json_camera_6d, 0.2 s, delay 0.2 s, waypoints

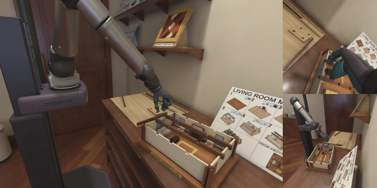R 101 78 718, -1 94 33, 83 -18 52, 20, tips 15 29 125, 23 64 126, 6 64 126, -10 40 66, -21 39 59. Base. Camera 460, 2 -95 -32
{"arm": {"position": [0.101, 0.078, 0.718], "rotation": [-0.554, -0.282, 0.783, 0.833, -0.179, 0.524], "gripper": 0.020, "thumb": [0.015, 0.029, 0.125], "index": [0.023, 0.064, 0.126], "middle": [0.006, 0.064, 0.126], "ring": [-0.010, 0.040, 0.066], "little": [-0.021, 0.039, 0.059]}, "base": [0.000, 0.000, 0.000]}

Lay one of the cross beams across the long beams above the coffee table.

{"arm": {"position": [0.066, 0.068, 0.783], "rotation": [-0.565, -0.283, 0.775, 0.825, -0.185, 0.534], "gripper": 0.021, "thumb": [0.015, 0.029, 0.125], "index": [0.023, 0.065, 0.125], "middle": [0.006, 0.065, 0.126], "ring": [-0.010, 0.040, 0.066], "little": [-0.021, 0.039, 0.060]}, "base": [0.000, -0.001, 0.000]}
